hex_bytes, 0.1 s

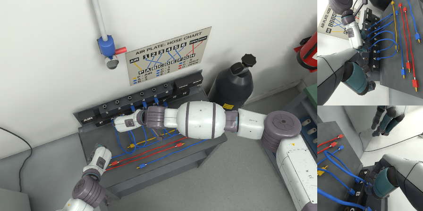R -138 1141 428, -24 81 54, -94 -5 -34, 0, tips 21 43 153, 30 71 155, 9 56 79. L -246 1102 247, -50 80 33, -50 4 -87, 6, tips 22 -39 153, 24 -77 154, 9 -54 93. Base. Camera 2059, 2 92 40, 100 -2 0

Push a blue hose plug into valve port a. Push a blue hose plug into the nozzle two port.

800800800800800800FF58087DD8187FD81F80E800800800800800800800800800F22800800800800800800800800800800800800
